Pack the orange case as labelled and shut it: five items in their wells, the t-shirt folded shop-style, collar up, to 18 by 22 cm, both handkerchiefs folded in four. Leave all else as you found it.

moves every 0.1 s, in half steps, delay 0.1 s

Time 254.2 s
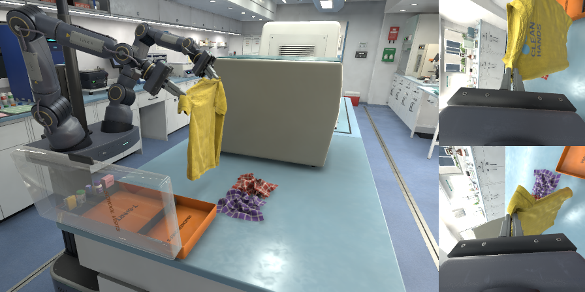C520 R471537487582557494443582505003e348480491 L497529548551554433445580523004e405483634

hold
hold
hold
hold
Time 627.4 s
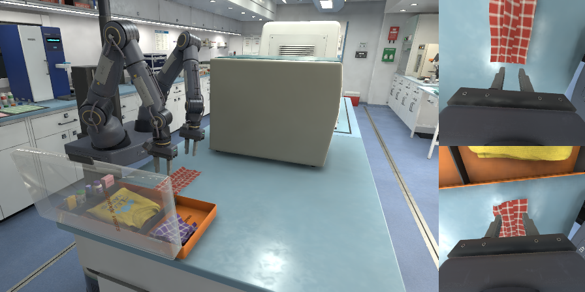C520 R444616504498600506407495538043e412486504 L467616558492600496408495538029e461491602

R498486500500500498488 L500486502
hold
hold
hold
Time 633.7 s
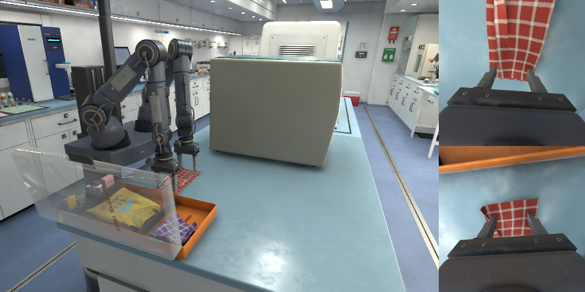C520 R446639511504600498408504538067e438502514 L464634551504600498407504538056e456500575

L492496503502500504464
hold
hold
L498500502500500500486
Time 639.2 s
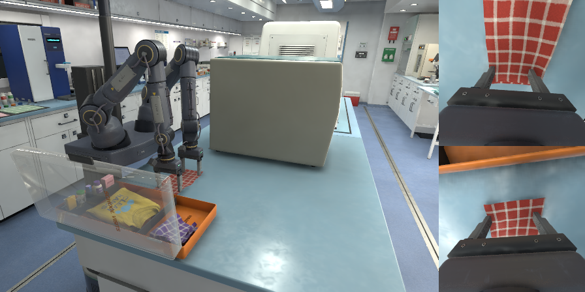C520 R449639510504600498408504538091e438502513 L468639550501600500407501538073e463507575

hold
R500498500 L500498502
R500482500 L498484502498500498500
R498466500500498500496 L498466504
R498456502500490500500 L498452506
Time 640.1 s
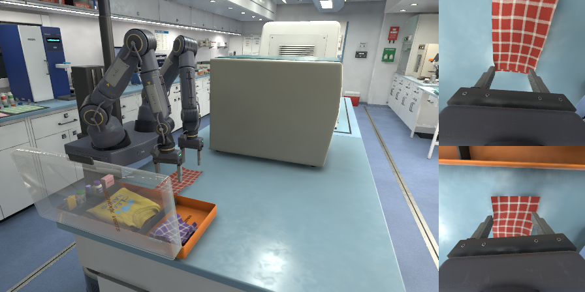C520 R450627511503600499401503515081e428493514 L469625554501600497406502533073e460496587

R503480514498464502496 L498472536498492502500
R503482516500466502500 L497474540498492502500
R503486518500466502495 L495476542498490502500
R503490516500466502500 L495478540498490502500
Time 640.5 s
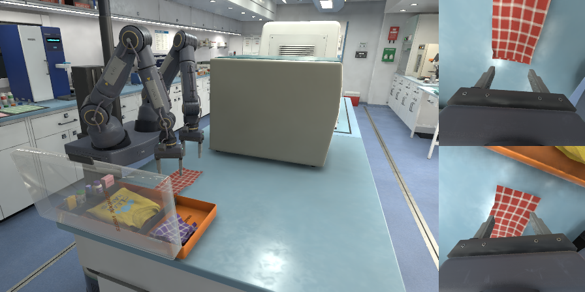C520 R450624514502600499400502492072e425491514 L468620562500600496404501527073e459491596

R505492518500464500497 L493478540498492502503
R505494516500464500500 L494478536498490502500
R505496516500464502497 L494476534500488502500
R505498516500466502500 L494478532500488502500
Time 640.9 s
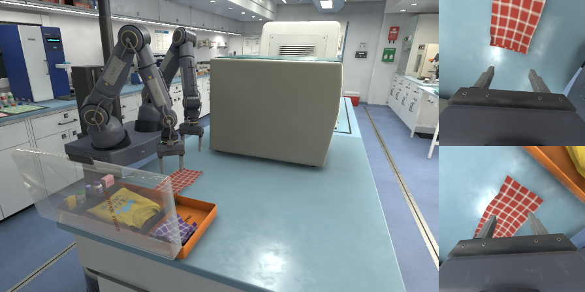C520 R452622518502600499406501465066e424490513 L467616570499600494402500520076e457487606

R505500516500466500497 L494478532500488502500
R505500518500466500500 L492478530500486502500
R505500518500464500497 L490478529500486502500
R505500518500464500500 L492478530498486502500
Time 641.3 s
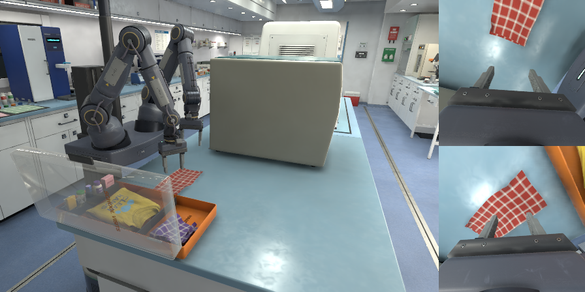C520 R453623522501600499421501439060e425491513 L466610577498600494400498509076e453484614

R505498518500466500497e505506490 L492480530498486500503
R505498518500466500500 L490482527500486500500
R507500518500464500496 L488480527500486502500
R507500520500466502500 L490480525500486502500
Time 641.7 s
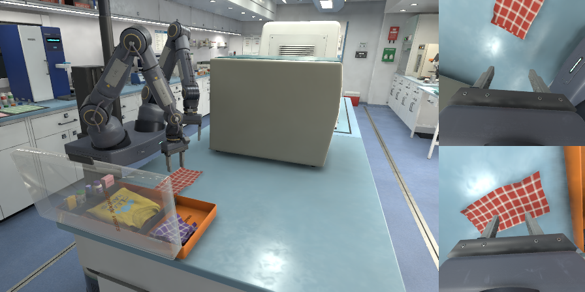C520 R455623525501600500437500422053e426492512 L464607582498600492400498499079e447481622

R507498520500466502500 L490482527500486502500
R505498518500470500500 L490486523500488502500
R503500516500474500497 L491488519500490502500
R503500512500480500500 L491490513500492500500
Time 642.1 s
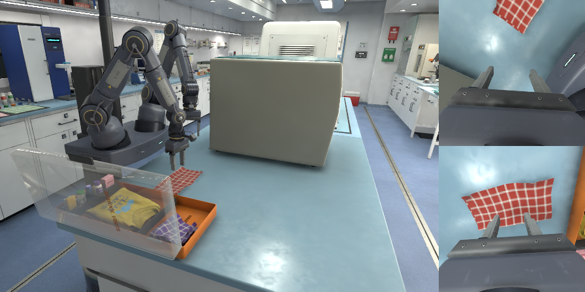C520 R456623529500600499457500410050e428493512 L463604587497600492401496490079e442479629

R501500508500486500500 L493494510500494500500
R500498504 L496496506
hold
hold
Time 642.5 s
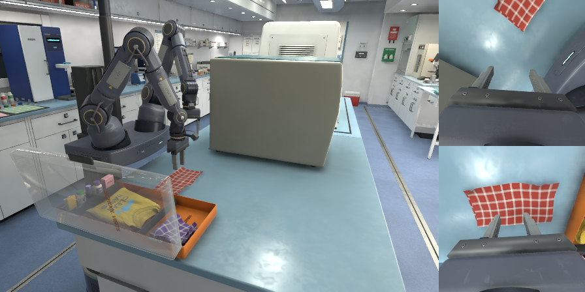C520 R457623530500600500462500407050e428494512 L462603589497600492401496487079e441479631

R498500500
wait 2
R498512500
R498524500
R498536498
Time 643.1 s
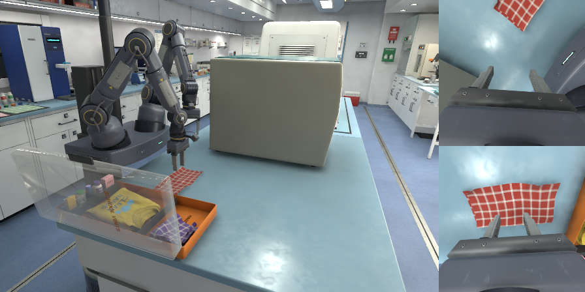C520 R457625530500600499462500407050e430495513 L462603589497600492401496487079e441479631

R498546498
R498552498
R498548498
R498536498
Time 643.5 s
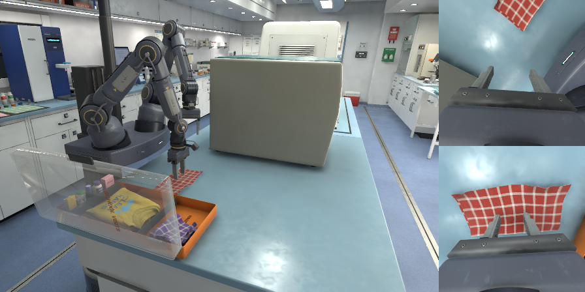C520 R457636530500600499462499407050e438502517 L462603589497600492401496487079e441479631

R498522500
R498510500
hold
hold
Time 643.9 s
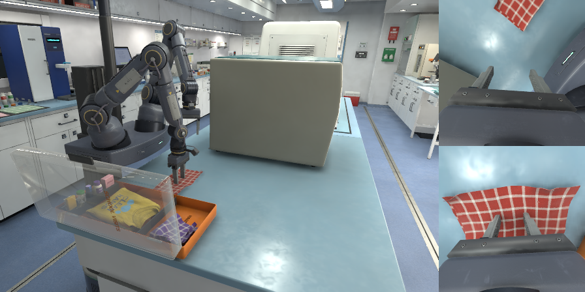C520 R457639530500600499462500407050e441505519 L462603589497600492401496487079e441479631

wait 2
R498502500
R498504500
R498506500
R498508500
R498506500
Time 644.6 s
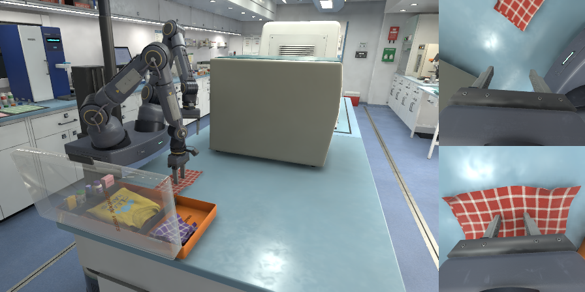C520 R457640530500600500462500407050e441505519 L462603589497600492401496487079e441479631

hold
R498504500
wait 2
R498504500500500500496
hold
R498506500500500500496
hold
R498504500
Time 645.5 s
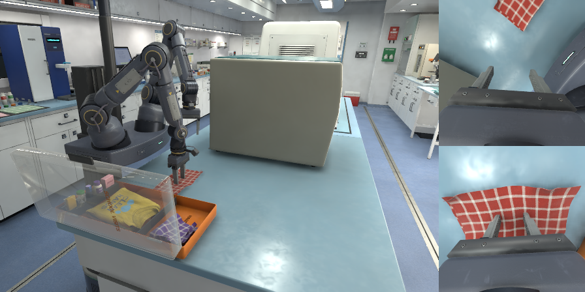C520 R457640530500600500462500407046e441505518 L462603589497600492401496487079e441479631

hold
R498504500500500500496
hold
R498506500500500500496
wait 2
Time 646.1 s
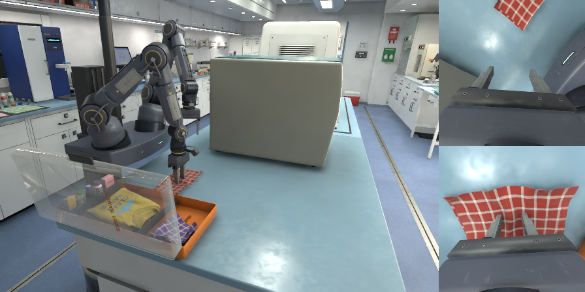C520 R457640530500600500462500407042e441505518 L462603589497600492401496487079e441479631

R496504500
R496504500500500500495
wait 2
R498506500
R498506500500500500497
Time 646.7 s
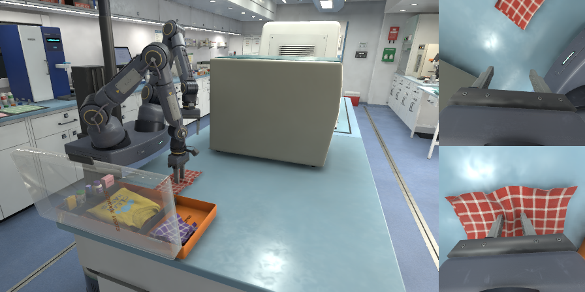C520 R457640530500600500462500407038e441505519 L462603589497600492401496487079e441479631

hold
R496506498
hold
R496504498500500500495
hold
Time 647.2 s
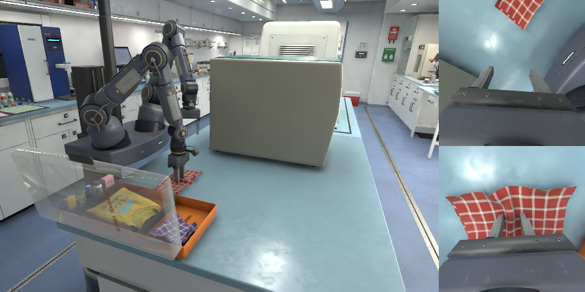C520 R457640530500600500462500407030e441505518 L462603589497600492401496487079e441479631

hold
R498506500
R498506500500500500496
hold
hold
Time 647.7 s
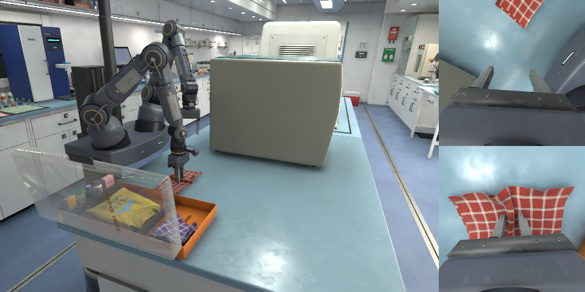C520 R457640530500600500462500407026e441505519 L462603589497600492401496487079e441479631

R496504500
R496504500500500500496
hold
R496506500
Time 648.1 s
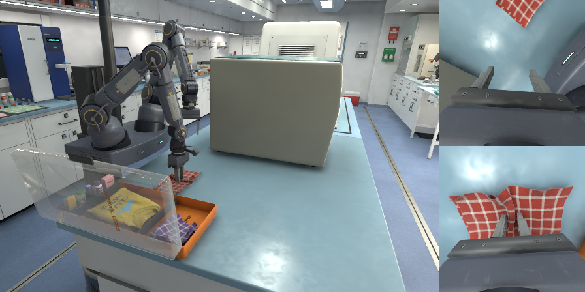C520 R457640530500600500462500407023e441505519 L462603589497600492401496487079e441479631

hold
R498506500500500500496
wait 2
R496504500
R496504500500500500496
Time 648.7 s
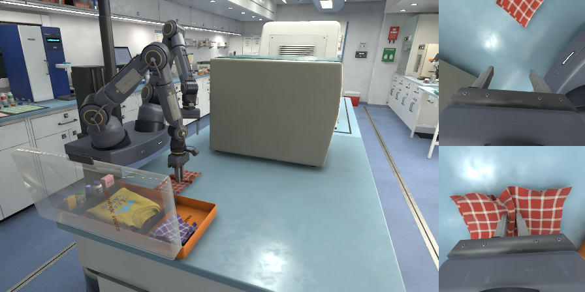C520 R457640530500600500462500407019e441505519 L462603589497600492401496487079e441479631

hold
R498506500
hold
R498506500500500500495
hold
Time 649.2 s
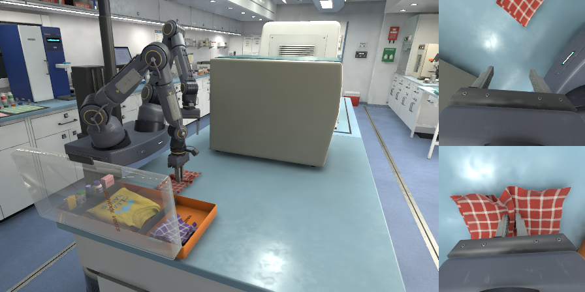C520 R457640530500600500463500407011e441505519 L462603589497600492401496487079e441479631

hold
hold
R496504500500500500497
hold
hold
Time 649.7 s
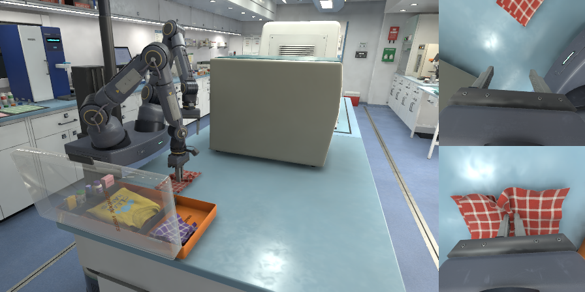C520 R457640530500600500463500407010e441505519 L462603589497600492401496487079e441479631

R496506498
R496506498500500500496
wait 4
R496504500
hold
hold
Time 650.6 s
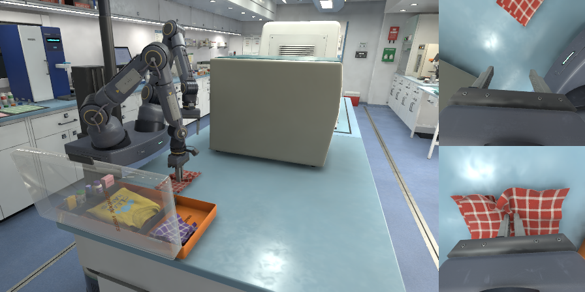C520 R457640530501600500463500407009e441505519 L462603589497600492401496487079e441479631

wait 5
R496502498
hold
hold
hold
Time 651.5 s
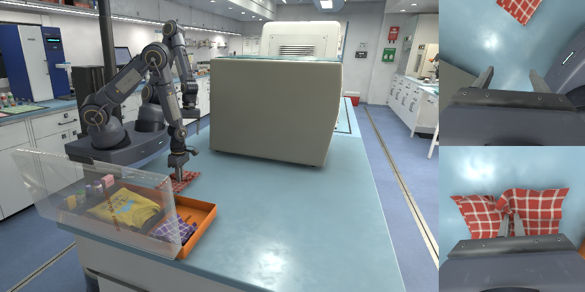C520 R457640530501600500463500407009e441505519 L462603589497600492401496487079e441479631

R498496500
R498488500
R498476500
R498470500500502500500
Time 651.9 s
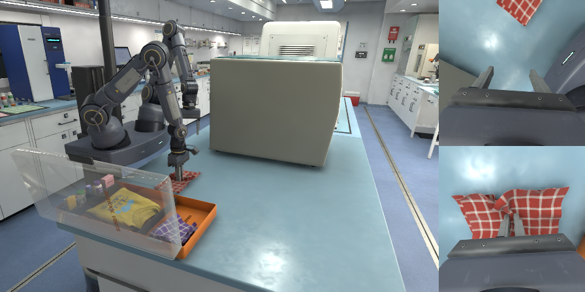C520 R457637530500600500463500407009e439503518 L462603589497600492401496487079e441479631

R498468500
R498470500
R498476500500500502500
R498484500
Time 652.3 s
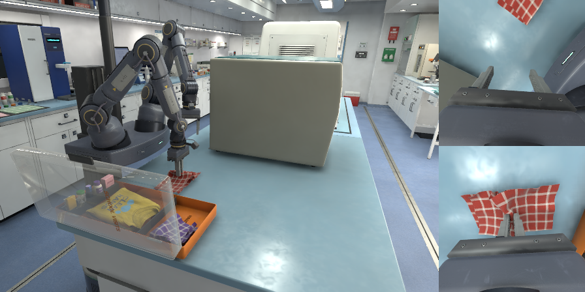C520 R457631530500600500462500408009e434499515 L462603589497600492401496487079e441479631

hold
hold
hold
hold
R498488500
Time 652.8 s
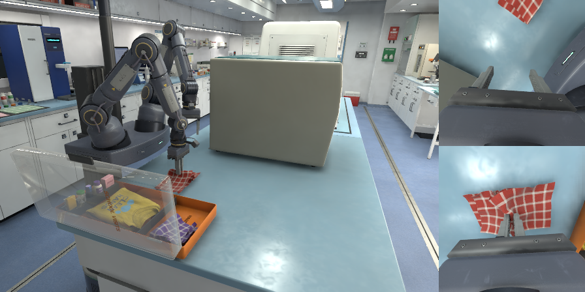C520 R457630530499600500462500408009e434498514 L462603589497600492401496487079e441479631

R498478500
R496476500502500498500
R498476500
R498484500
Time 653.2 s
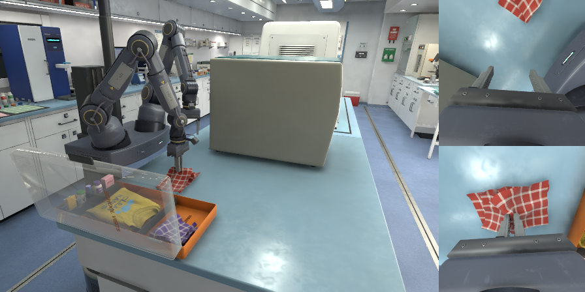C520 R457625530500600501462501408009e430495512 L462603589497600492401496487079e441479631

hold
R498500500
hold
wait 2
R500504500
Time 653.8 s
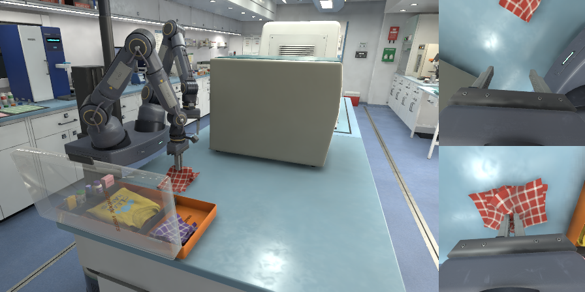C520 R457625530500600501462501408009e429495512 L462603589497600492401496487079e441479631

R500510500
R498516500
R498520500498498500500
R498520500
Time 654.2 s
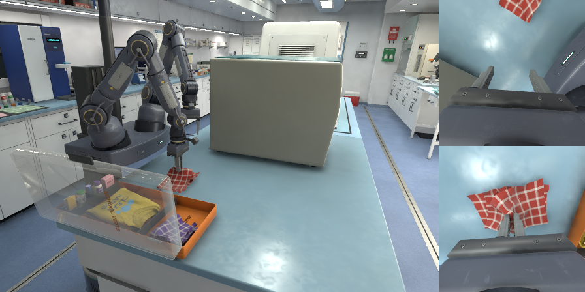C520 R457628530500600500462500408009e432497513 L462603589497600492401496487079e441479631

R498520500
R498520500
R498522500
R498520500
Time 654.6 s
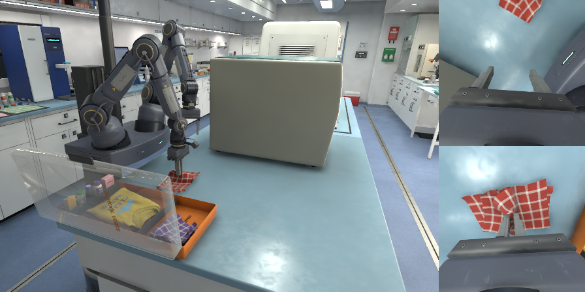C520 R457632530500600500463500407009e436500516 L462603589497600492401496487079e441479631

R498514500
R498510500
R498508500
hold
